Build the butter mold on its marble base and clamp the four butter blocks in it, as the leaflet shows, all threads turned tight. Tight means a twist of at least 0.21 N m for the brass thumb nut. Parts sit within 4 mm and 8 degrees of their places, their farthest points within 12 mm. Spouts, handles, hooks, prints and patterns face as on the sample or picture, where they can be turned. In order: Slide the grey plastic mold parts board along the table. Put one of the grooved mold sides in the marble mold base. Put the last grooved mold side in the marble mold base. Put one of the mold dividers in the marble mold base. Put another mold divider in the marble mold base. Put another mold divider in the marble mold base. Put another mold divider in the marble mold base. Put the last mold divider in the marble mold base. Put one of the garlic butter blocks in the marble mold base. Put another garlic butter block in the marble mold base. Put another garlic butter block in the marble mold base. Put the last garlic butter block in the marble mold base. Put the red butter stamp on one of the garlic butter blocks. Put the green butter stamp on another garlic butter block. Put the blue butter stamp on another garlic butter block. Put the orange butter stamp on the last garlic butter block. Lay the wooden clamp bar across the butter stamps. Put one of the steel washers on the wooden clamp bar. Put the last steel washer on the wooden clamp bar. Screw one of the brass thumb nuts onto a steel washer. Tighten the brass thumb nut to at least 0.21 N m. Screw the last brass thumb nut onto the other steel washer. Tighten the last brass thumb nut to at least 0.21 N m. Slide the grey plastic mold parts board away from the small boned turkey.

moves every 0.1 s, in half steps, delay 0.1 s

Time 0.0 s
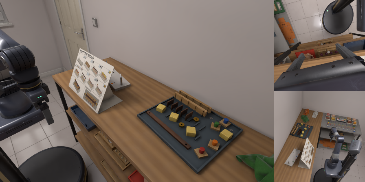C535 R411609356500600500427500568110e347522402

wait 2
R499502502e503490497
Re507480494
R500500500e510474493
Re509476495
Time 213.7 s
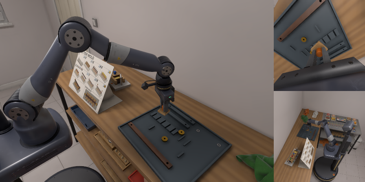C535 R532631392511599502472501596020e450537376

R431476610502508501500
R432478608500506500500
R432478608500506500500
R431478610502508501500
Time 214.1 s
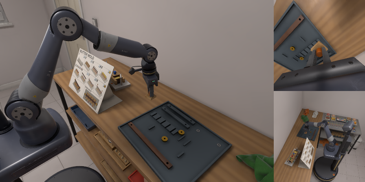C535 R517626416510599502478501598020e441532386

R431480610502508501500
R432482608502508501500
R431484610502508501500
R431486610500508500500
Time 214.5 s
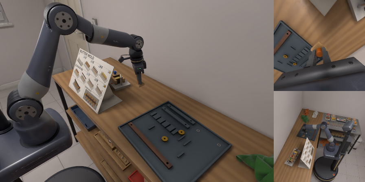C535 R500621443511599502485500599020e431530398

R432490608500508500500
R432494608502508501500
R434500609502508501500
R434508609500508500500
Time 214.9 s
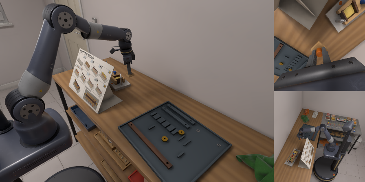C535 R487620465511599501490500600020e427532406

R435514607500506500500
R433528604502506501500
R437546601502506501500
R449564584502504501500
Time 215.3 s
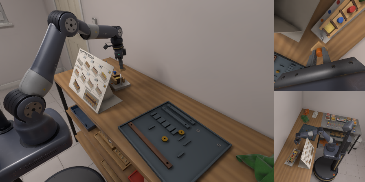C535 R471625491511599500496501600020e423544424

R464578557502504501500
R479576531
R492556512
R497532501
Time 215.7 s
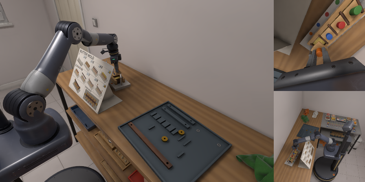C535 R464639503511599500499500600020e423552432

hold
R501500496
hold
hold
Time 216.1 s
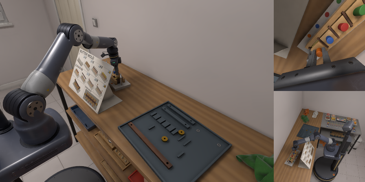C535 R464644504511599500499500600020e423554433

hold
hold
R500498494
hold
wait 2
